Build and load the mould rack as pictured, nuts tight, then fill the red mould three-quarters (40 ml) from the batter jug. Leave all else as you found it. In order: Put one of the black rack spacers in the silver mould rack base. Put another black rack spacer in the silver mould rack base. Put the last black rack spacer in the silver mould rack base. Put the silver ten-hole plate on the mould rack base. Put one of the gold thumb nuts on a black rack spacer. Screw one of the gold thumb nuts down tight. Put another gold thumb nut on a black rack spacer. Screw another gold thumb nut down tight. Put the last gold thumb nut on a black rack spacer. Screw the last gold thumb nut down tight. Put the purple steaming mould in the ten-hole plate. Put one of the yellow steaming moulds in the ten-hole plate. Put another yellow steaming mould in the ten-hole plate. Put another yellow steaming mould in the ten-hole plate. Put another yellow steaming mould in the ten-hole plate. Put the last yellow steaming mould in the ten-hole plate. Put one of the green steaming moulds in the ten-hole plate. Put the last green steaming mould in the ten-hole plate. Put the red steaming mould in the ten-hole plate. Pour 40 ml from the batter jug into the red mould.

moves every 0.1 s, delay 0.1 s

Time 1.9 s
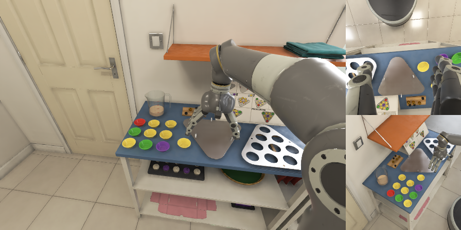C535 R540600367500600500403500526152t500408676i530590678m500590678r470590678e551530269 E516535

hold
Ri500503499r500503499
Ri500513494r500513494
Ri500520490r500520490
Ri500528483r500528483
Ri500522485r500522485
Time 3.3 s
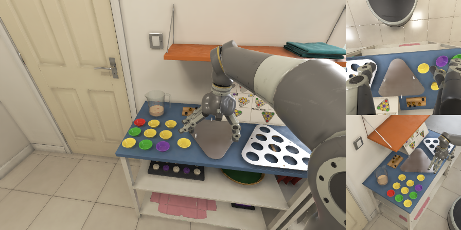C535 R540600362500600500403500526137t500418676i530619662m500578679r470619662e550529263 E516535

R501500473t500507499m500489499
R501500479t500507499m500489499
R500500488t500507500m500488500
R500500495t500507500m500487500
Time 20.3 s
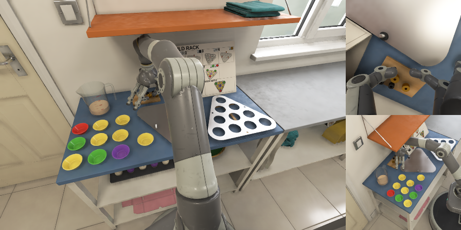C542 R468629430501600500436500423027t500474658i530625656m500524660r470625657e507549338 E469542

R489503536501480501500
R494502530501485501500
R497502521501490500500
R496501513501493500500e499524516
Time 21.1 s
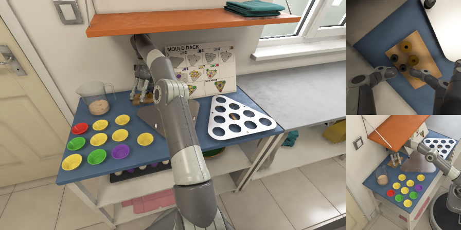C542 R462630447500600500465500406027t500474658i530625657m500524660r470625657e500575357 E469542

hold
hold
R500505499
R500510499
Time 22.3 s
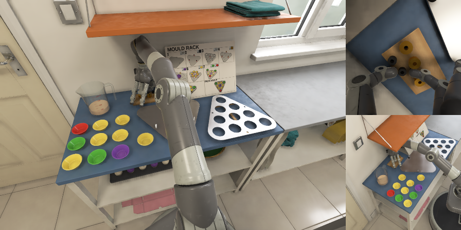C542 R462636447500600500465500406022t500476658i530625657m500522660r470625657e501574357 E469542

Rt500504500m500495500
Rm500495500
Rt500503500m500499500
Rt500499499i500498502m500498499r500498502
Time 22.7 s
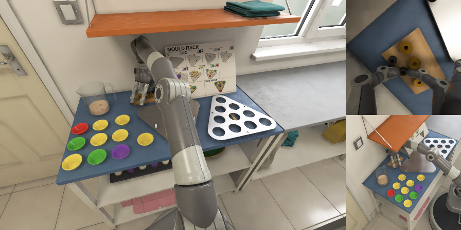C542 R462635447500600500465500406016t500479658i530625657m500518660r470625657e501574357 E469542

Rt500500499i500494505r500494505
R500500500t500501499i500493506m500496499r500493506
R500494500i500494505r500494505
R500488500i500494505m500497499r500493505
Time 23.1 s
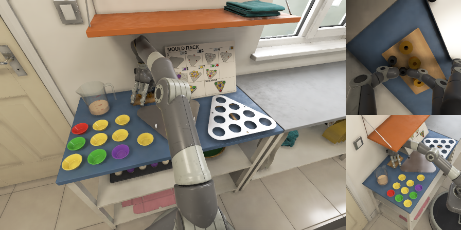C542 R462635447500600500465500406016t500478658i530619662m500518660r470620661e501574357 E469542

R500485499i500495504
R500486498500501500500r500495503
R502488493500504500500i500499501r500496503
R504491486499508500500
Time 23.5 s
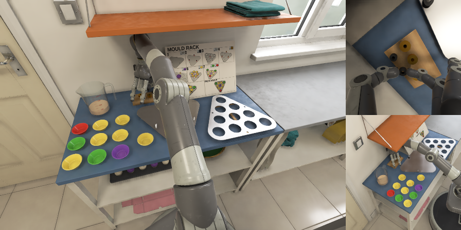C542 R462629446500600500462500407016t500478658i530614666m500517660r470612666e501572356 E469542

R507494478500514500500
R508498472500518500500t500502499i500502498
R510498465500521500500
R511500460499524500500
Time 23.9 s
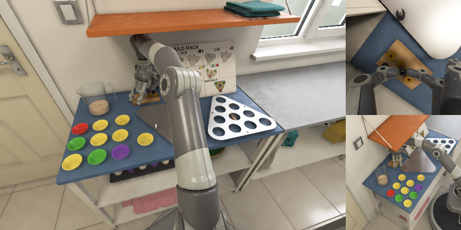C542 R465627436500600500443501418016t500478658i530614666m500517660r470611668e507561349 E469542

R513499455499527500500
R514499453499529500500e517465460
R514499452500530500500
R514500452499530500500
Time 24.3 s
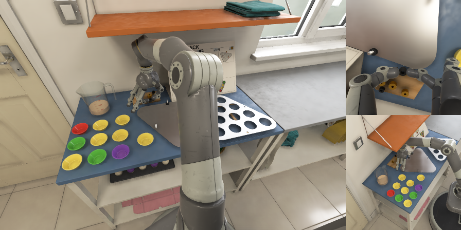C542 R471627417500600501414501448016t500478658i530612667m500517660r470611668e515544332 E469542

R514499451499530501500
R515499452499530500500
R514499454499528500500
R511500460499525500500
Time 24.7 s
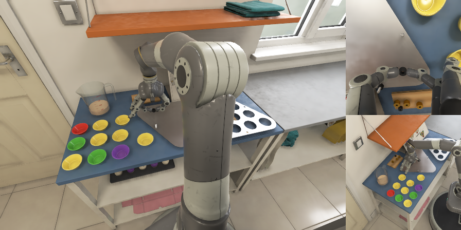C542 R478627393500600501400500497016t500478658i530612668m500517660r470611668e518530306 E469542

R510500468499520500500
R507500477498514500500
R504500486498508500500
R501500494499504500500
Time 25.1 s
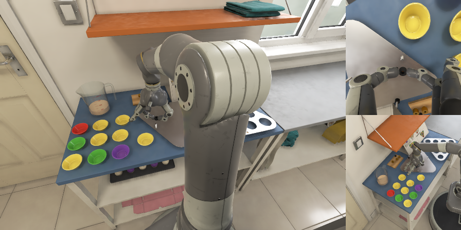C542 R482627382500600500402500520016t500478658i530612668m500517660r470611668e518527296 E469542

hold
hold
hold
hold
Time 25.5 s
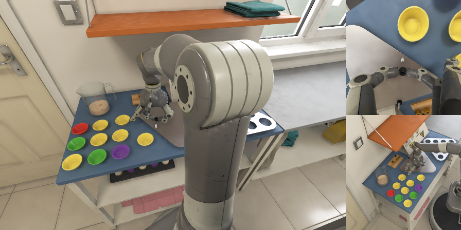C542 R482627382500600500402500522016t500478658i530612668m500517660r470611668e518527295 E469542

R499500493
R498501487
R498502488
R499504494
